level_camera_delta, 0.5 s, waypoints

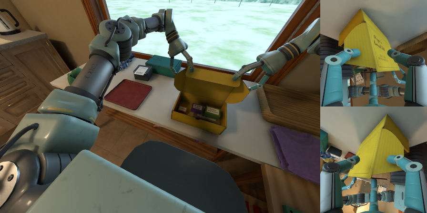R 361 293 411, -63 78 3, -16 -8 -98, 75, tips 0 -45 147, 40 22 146, -40 24 147. L 135 293 504, 46 79 -41, 58 8 81, 76, tips 0 45 147, 39 -22 146, -40 -26 147. Base. Head 23 49. Camera 521, 0 75 66, 100 0 0

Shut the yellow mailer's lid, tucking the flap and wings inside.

R469533460519489546498t500500500i498501501m501496500 L495533450481511453497t500500500i499498501m501505500 B500500500 E500500
